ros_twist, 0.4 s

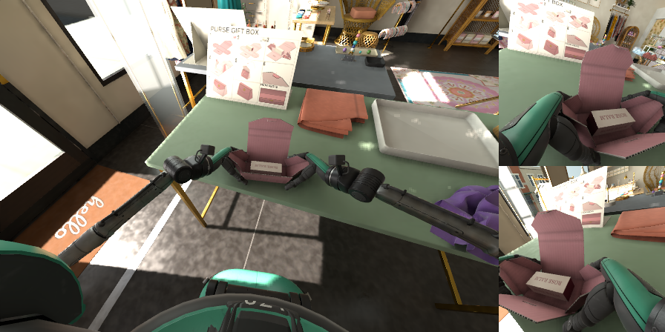R 474 -66 817, -1 76 -65, 100 2 1, 71, tips 15 -12 123, 15 104 124, 7 44 75, -10 40 66, -21 39 60. L 473 72 819, 2 -76 -65, -100 -3 0, 68, tips 16 9 123, 15 -104 124, 6 -44 75, -10 -41 65, -21 -39 59. Base. Camera 142 11 1270, 60 9 -80, 13 -99 -2

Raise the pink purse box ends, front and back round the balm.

right_twist: {linear: {x: -0.001, y: 0.008, z: 0.000}, angular: {x: 0.00, y: 0.00, z: 0.00}}
right_gripper: {position: 0.071}
right_thumb: {thumb_x: 0.000, thumb_y: 0.000, thumb_z: 0.000}
right_index: {index_x: 0.000, index_y: 0.000, index_z: 0.000}
right_middle: {middle_x: -0.002, middle_y: 0.000, middle_z: 0.000}
right_ring: {ring_x: 0.000, ring_y: 0.000, ring_z: 0.000}
right_little: {little_x: 0.000, little_y: 0.000, little_z: 0.000}
left_twist: {linear: {x: 0.000, y: 0.000, z: 0.000}, angular: {x: 0.00, y: 0.00, z: 0.00}}
left_gripper: {position: 0.066}
left_thumb: {thumb_x: 0.000, thumb_y: 0.000, thumb_z: 0.000}
left_index: {index_x: 0.000, index_y: -0.004, index_z: -0.001}
left_middle: {middle_x: 0.000, middle_y: 0.003, middle_z: 0.000}
left_ring: {ring_x: 0.000, ring_y: 0.000, ring_z: 0.000}
left_little: {little_x: 0.000, little_y: 0.000, little_z: 0.000}
cmd_vel: {linear: {x: 0.000, y: 0.000}, angular: {z: 0.000}}
